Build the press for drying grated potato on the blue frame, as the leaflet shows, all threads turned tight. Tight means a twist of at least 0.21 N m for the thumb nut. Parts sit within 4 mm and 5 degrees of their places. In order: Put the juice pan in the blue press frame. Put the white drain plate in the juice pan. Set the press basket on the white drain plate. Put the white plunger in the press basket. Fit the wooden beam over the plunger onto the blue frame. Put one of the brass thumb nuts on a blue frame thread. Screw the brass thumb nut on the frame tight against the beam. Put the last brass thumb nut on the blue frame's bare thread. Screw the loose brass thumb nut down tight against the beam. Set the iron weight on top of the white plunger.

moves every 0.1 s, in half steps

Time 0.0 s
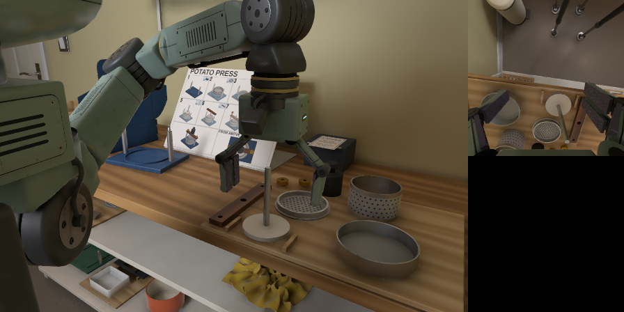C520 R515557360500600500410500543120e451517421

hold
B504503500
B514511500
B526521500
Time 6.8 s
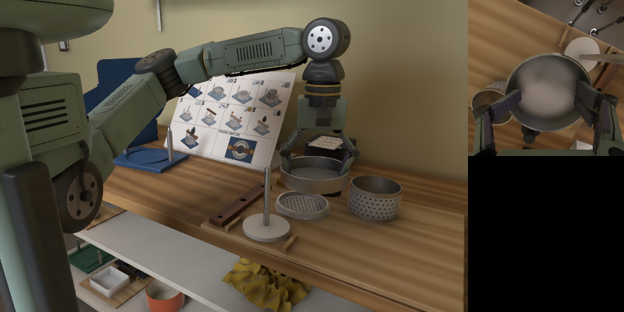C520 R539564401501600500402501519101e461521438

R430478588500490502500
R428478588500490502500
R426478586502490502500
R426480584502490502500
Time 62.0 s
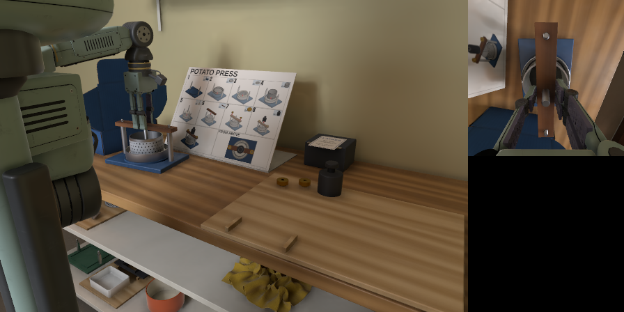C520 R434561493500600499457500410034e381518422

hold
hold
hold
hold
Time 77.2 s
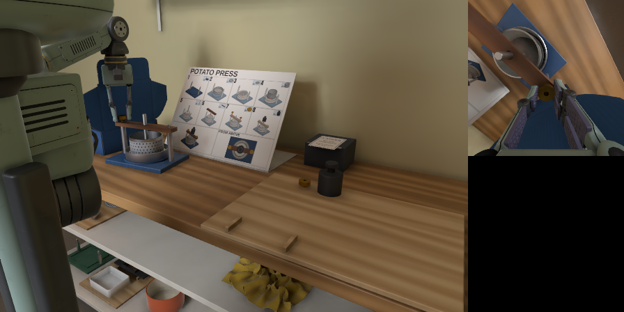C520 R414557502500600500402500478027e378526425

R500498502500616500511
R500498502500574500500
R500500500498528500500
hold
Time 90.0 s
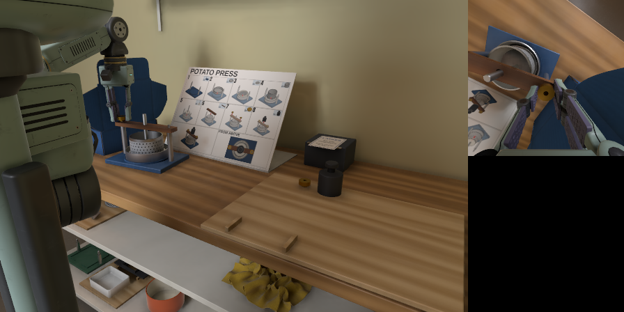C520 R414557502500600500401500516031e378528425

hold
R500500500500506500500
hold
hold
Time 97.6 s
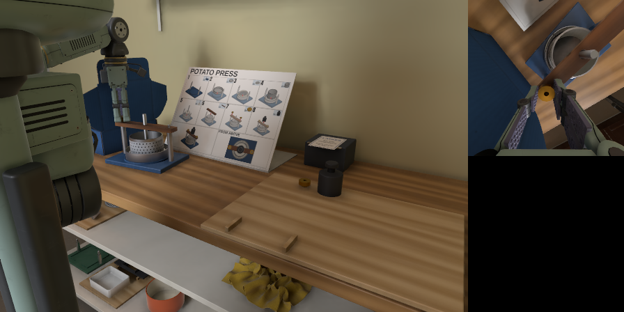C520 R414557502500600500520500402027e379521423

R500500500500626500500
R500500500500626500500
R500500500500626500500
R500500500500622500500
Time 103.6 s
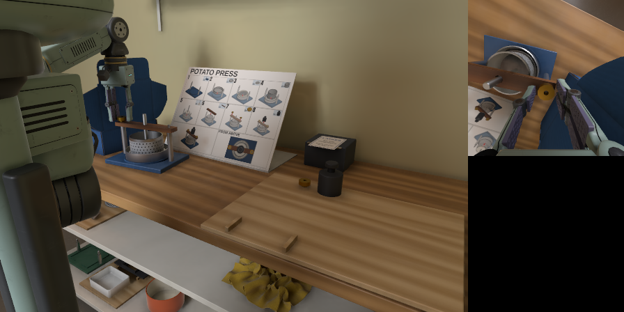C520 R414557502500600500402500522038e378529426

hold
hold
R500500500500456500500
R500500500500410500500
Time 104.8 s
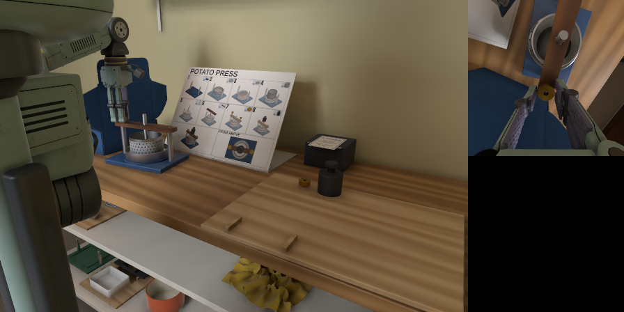C520 R414557502500600500482500402029e379523424

hold
hold
hold
hold
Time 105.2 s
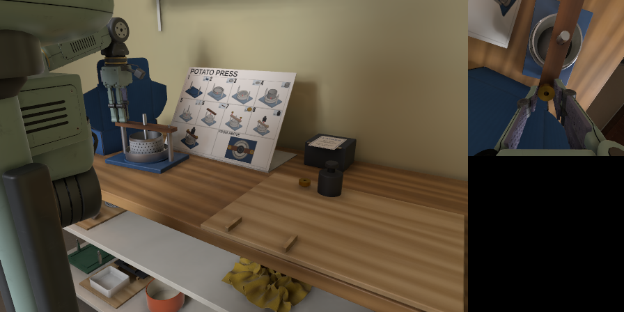C520 R414558502500600500482500402027e379523424

hold
hold
hold
R500500500500544500500
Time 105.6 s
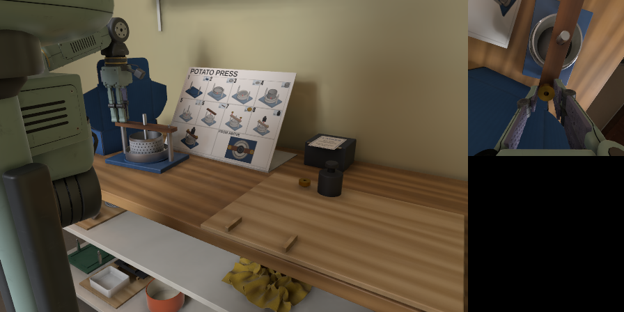C520 R414558502500600500479500402027e379523424

R500500500500590500500
R500500500500610500500
R500500500500612500500
R500500500500610500500
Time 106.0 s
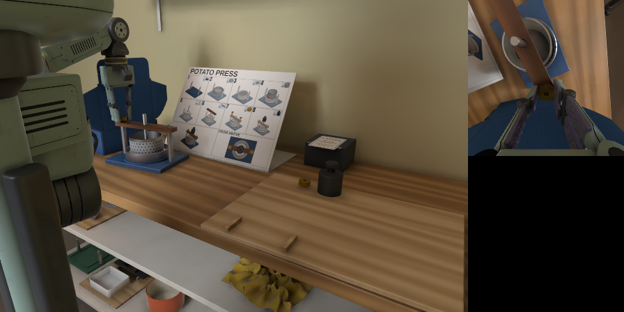C520 R414558502500600500416500445027e378526425

R500498502500612500500
R500498502500610500500
R500498502500604500511
R500498502500568500500
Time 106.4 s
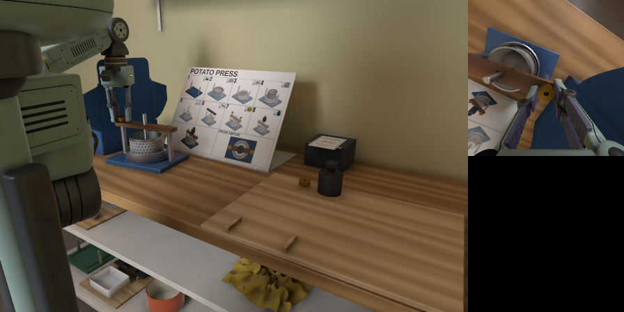C520 R414558502500600500401500517029e378529426

hold
R500500500500504500500
hold
hold
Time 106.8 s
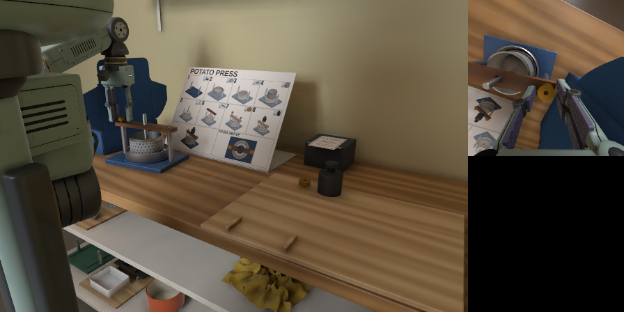C520 R414557502500600500402500521038e378529426

hold
R500500500500460500500
R500500500500420500500
R500500500500400500500
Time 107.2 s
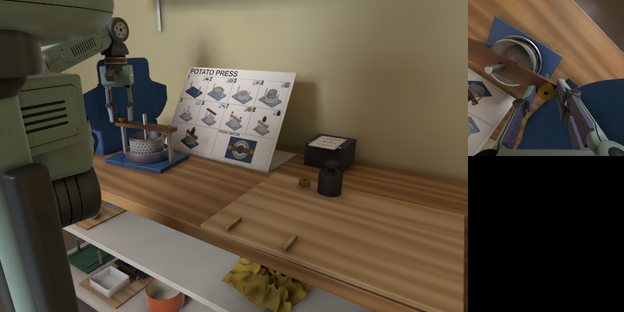C520 R414557502500600500401500486038e378528426

R500500500500402500500
R500500500500398500500
R500498500500400500500
R500500500500400500500
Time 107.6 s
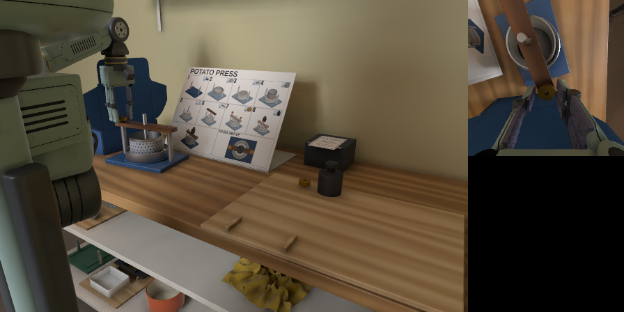C520 R414557502500600500435500424038e379526425

R500500500500406500479
R500500500500440500500
R500500500500476500500
hold
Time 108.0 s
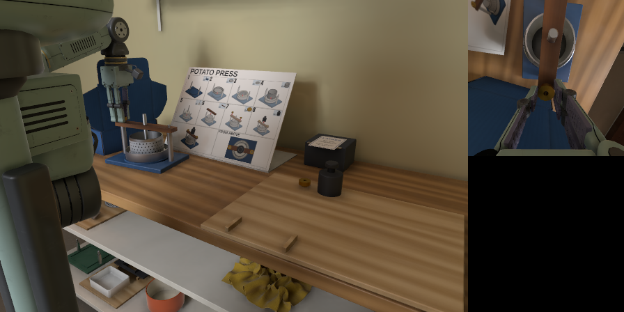C520 R414557502500600500467499406028e379524424

hold
hold
hold
hold
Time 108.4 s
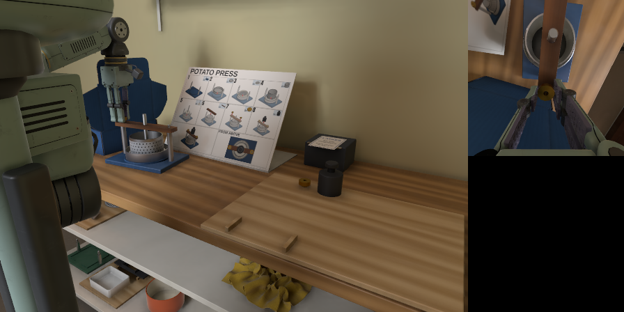C520 R414557502500600499467499406027e379524424

R500500502500514500500
R500500502500530500500
R500500502500544500500
R500500502500550500500
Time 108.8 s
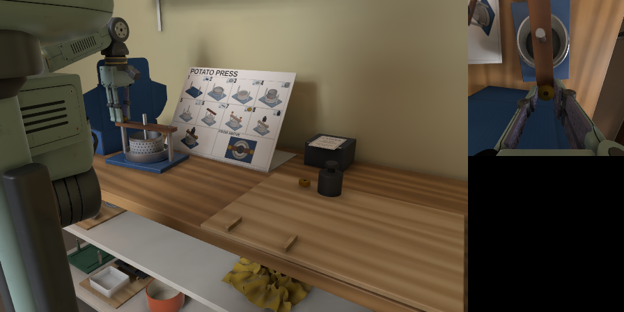C520 R414557502500600499447499415027e379525424

R500500502500554500500
R500500502500556500500
R500500502500558500500
R500500502502558500500
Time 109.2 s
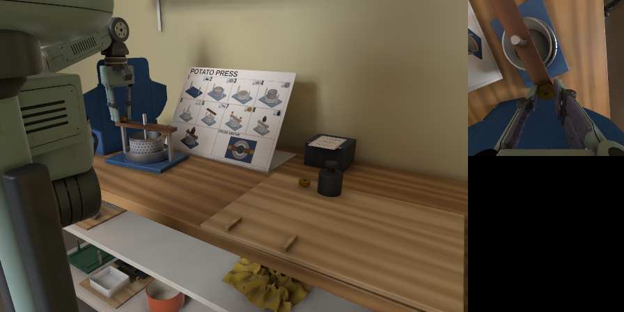C520 R414557502499600499420499440028e379526425

R502500502502558498500
R502500498500558498500
R500498498500558500500
R500498500500556500500
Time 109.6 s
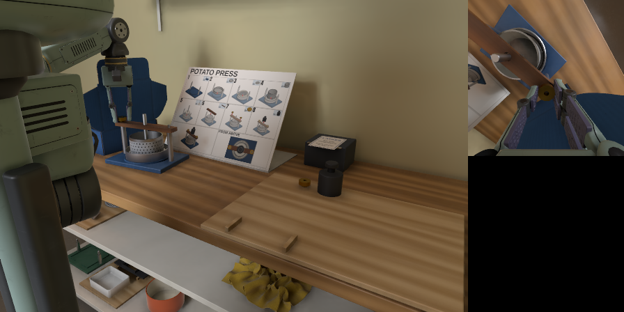C520 R414558502500600500403500476027e378528425

R500498500500554500500
R500498502500552500500
R500498502502536500500
hold
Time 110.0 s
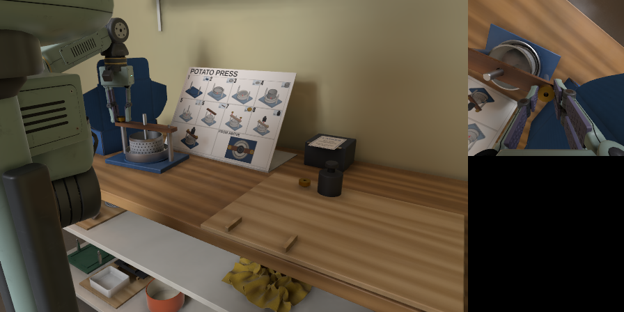C520 R414558502500600499400500503027e378529426

hold
hold
R500498504502502500517
hold
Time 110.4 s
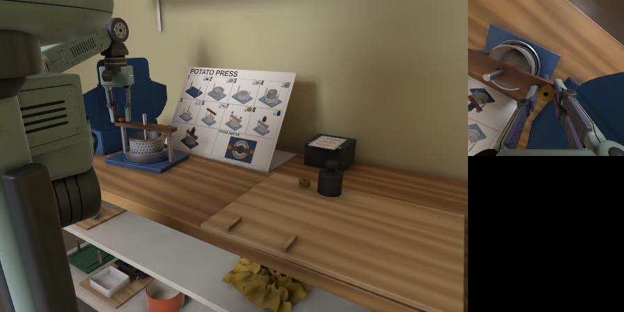C520 R414558502500600500400500504030e378529426

hold
hold
hold
R500500500
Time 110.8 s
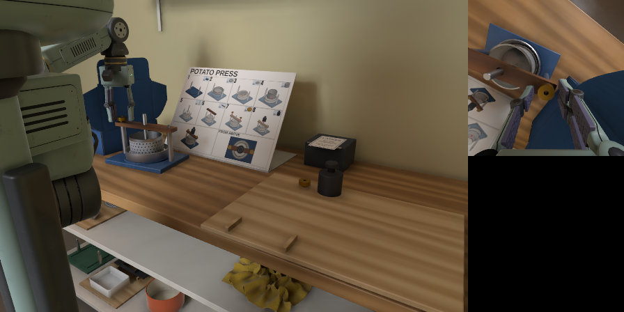C520 R414557502500600500400500505044e378528426

R500490500
R500476500
R500448500
R500420500
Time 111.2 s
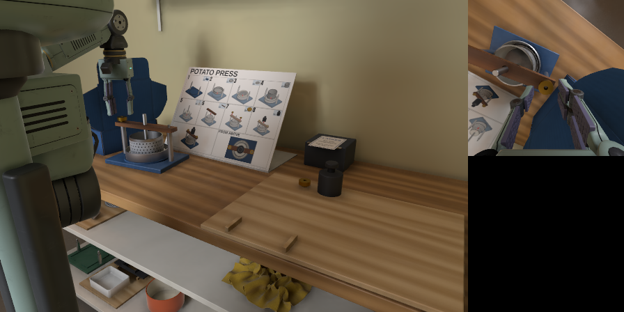C520 R414550502500600500400500505044e380526426

R502404500
R504410498500498500500e544434498
R520432491500482500500e536438490
R549458477500458500500
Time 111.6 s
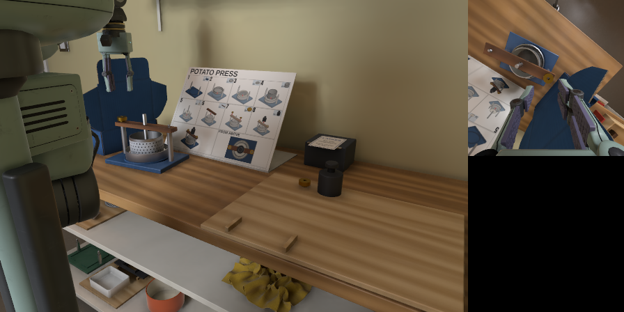C520 R417533501500600500400500496044e388514425

R574484466500436500503
R592500457500420500500
R598508453500414500500
R600514453498414500500
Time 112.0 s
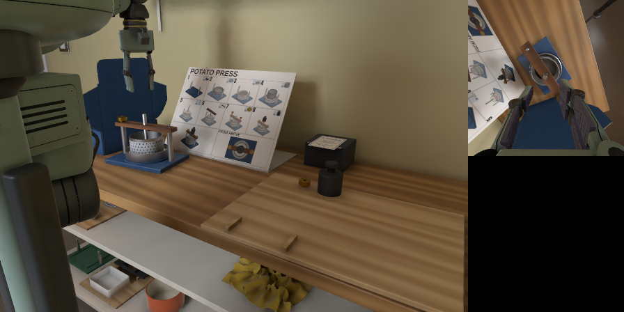C520 R436533492499600500418500443047e390509423

R600520453498412498500e514488501
R600522453500414498500e514496507
R600522453500412498500e517508519
R602524453500412500500e525512525
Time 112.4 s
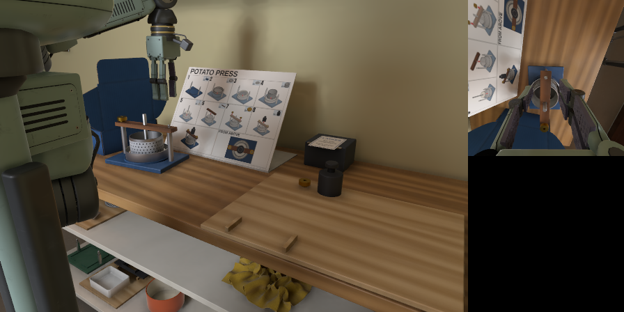C520 R456538482500600500467500406047e393508425

R600526453500412500500e531510524
R602526453500412498500e537506524
R600524453500412498500e541504524
R600526453500412498500e548512530
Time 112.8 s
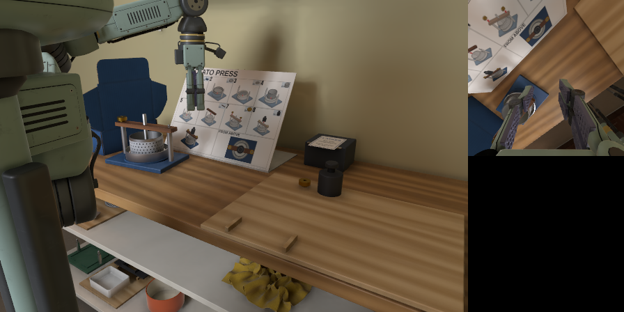C520 R477543472499600500528500404047e401509429

R600528453500412498500e552512529
R600528455500412498500e558512529
R598528453500412500500e564516531
R596528455500414500500e567516527
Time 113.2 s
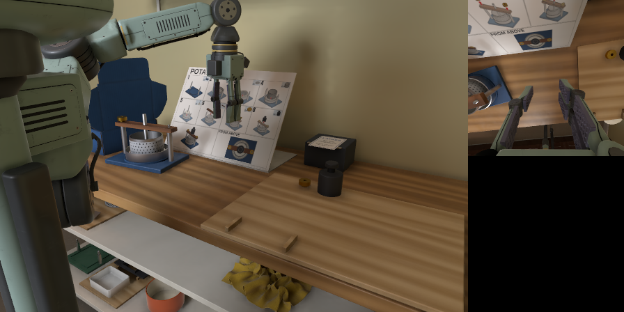C520 R497549462499600500579501438047e413512436

R596528455500414498500e571518526
R600528453500412498500e575512518
R596530455500416498500e577516518
R596532455500416500500e579510510
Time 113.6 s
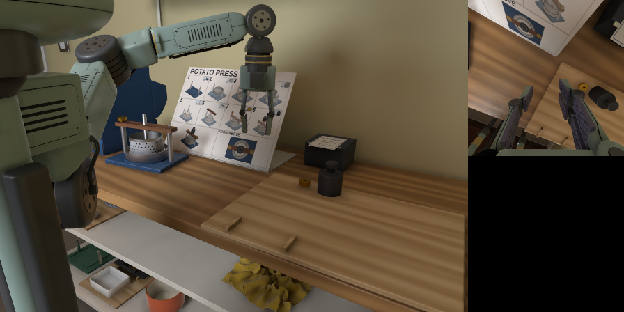C520 R518555453500600500600500495047e429514440

R596534455500414500500e583516508
R596536455500414500500e584518504
R590540457500420498500e578512498
R586544460502424498500e572504490
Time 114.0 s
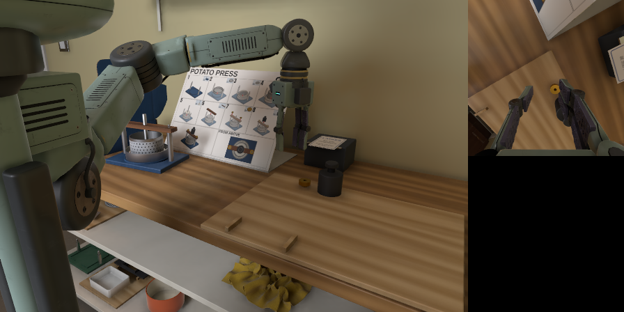C520 R537563443499600499586501552047e447517440

R566550469502440498500
R541558480500462498500
R518556493500484498500
R504542498
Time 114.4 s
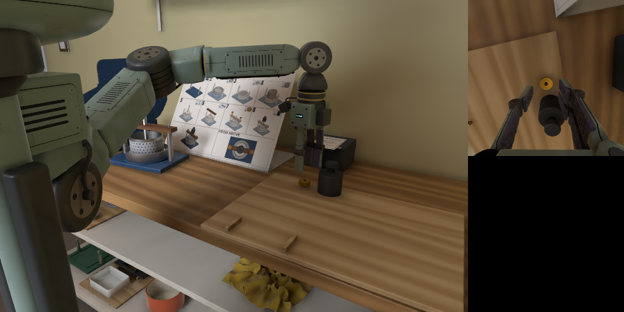C520 R545574440500600500571500571047e455520440

R500524500500500500500
hold
hold
hold
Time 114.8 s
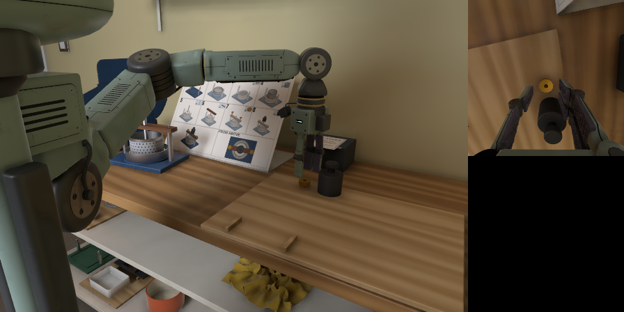C520 R545577440500600500571500571047e455521440

hold
R500510500
R500522500
R500532500
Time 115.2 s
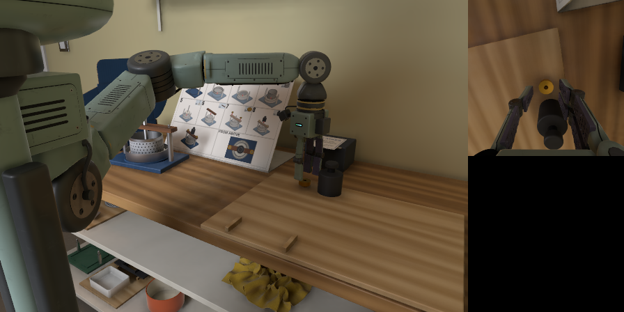C520 R545579440500600500571500571047e455522441

R500534500
R500526500
R498516500
hold
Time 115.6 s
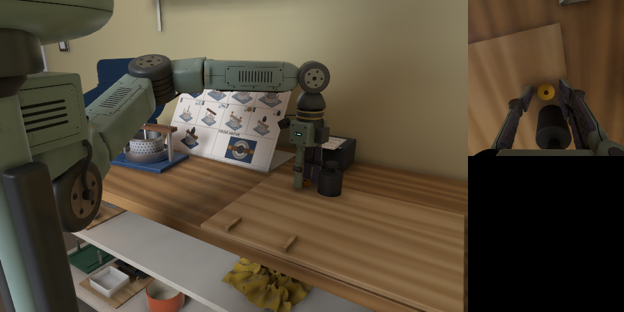C520 R545584440500600500571500571047e455524442

R500502500
hold
R500500500500500500470
hold
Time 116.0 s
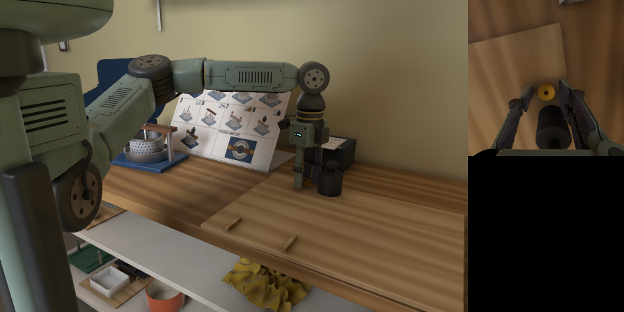C520 R545584440500600500571500571045e455524442

hold
hold
hold
hold
